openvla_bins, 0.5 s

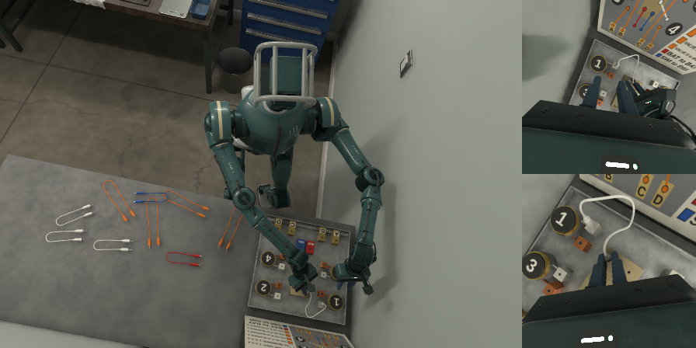R 187 479 1304, 23 78 58, -81 48 -33, 11. L 304 408 1162, -10 72 69, -99 -2 -12, 30. Base. Camera 2203, 12 -41 -91

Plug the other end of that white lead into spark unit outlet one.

127 128 130 128 128 128 0 128 128 128 128 128 128 69 128 128 128
